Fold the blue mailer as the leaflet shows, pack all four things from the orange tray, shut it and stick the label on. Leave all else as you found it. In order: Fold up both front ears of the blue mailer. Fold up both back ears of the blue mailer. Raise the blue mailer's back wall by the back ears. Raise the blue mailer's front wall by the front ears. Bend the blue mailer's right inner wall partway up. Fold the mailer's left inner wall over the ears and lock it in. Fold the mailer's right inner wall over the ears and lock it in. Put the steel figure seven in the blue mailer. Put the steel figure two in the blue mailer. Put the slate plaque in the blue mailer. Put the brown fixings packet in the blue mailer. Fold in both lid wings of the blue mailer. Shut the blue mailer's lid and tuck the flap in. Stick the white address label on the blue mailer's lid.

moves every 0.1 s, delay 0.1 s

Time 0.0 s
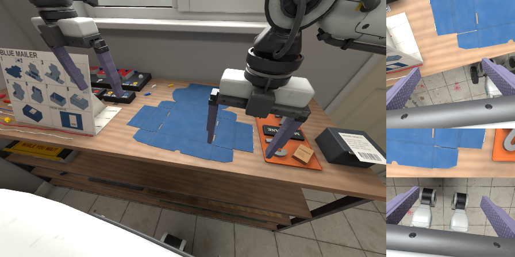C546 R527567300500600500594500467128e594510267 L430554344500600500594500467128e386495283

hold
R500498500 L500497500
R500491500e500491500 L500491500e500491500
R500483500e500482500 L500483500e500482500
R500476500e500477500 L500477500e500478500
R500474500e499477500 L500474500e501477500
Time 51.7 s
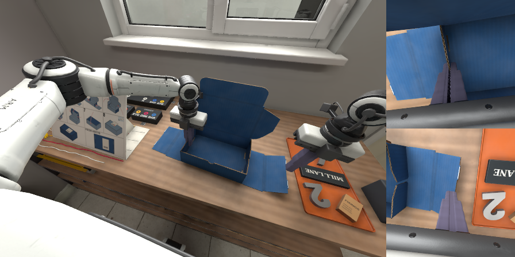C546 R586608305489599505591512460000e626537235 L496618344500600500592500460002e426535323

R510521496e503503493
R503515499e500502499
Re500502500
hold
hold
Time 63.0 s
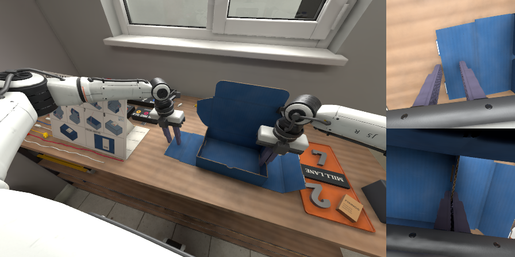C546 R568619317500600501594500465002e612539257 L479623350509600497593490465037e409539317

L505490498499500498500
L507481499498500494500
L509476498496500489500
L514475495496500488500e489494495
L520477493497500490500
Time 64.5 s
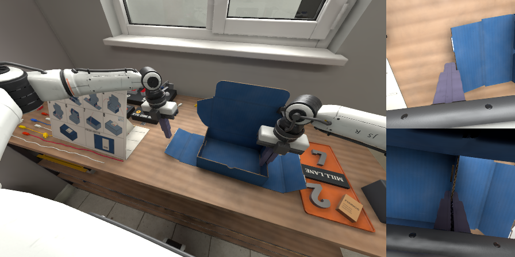C546 R568619317500600501594500465002e612539257 L472615352510599496593489465000e403536315

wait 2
L499512501500500499500
L497523501499500498500
L499522500499500498500
L505511499499500497512
L513493497498500492500
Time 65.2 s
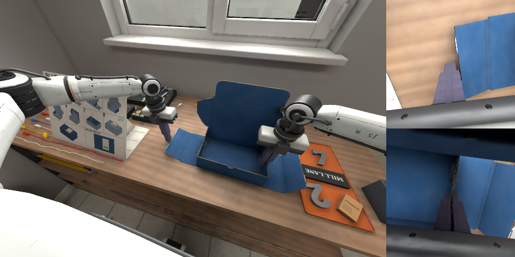C546 R568619317500600501594500465002e612539257 L472622352512599495593487465000e403539314

L518478494496500488526
L520469492499499486500
L526466488503498485528
L524468488506497488500e482492488
L523471488508497491515e487490490
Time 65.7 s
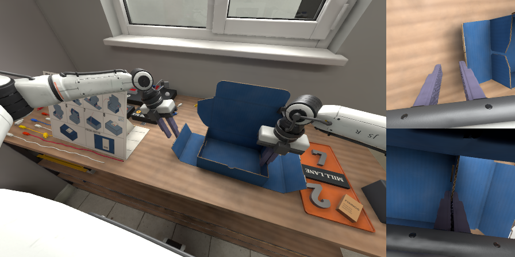C546 R568619317500600501594500466002e612539257 L482609348534594497588466467039e395537309

L526476488508496494500
L528483487508496496512
L531490486509497496500
L533497485509497496500
L533505486509496497500
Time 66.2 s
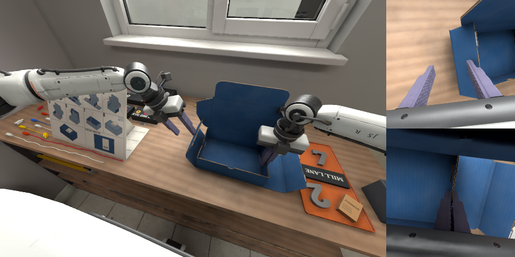C546 R568619317500600501594500466002e612539257 L497598340544589515587463467066e396535310

L531512486508496497497
L527517487508496495500e514509510
L522520489507497494489
L516521492504498495500
L511521495500500498488
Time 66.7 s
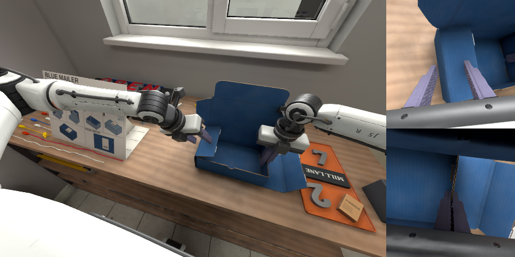C546 R568618317500600501594500466002e612539257 L511604334550581532586460468055e404540315

L504521498501501505500
L502524499503501511486
L499526501504500515500
L500526500503501517490
L497526501503500517500
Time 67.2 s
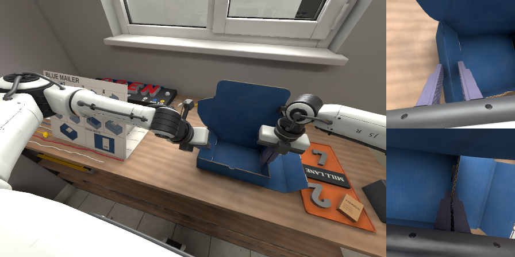C545 R568618317500600501594500466002e612539257 L512611333540584537590473466030e412541319

L498523501503500515490e534501509
L495520502503500512490e524500506
L495521502501500509491
L494521503500500510492
L493519503500501511493
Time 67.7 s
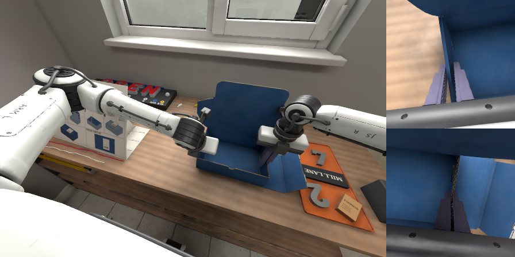C545 R568619318500600501594500466002e612540258 L510615334518587546594499466013e429539324

L493518503500501512494
L493518503501501512494
L493518503498500505494
L493519503496500498494
L493519503496500499495
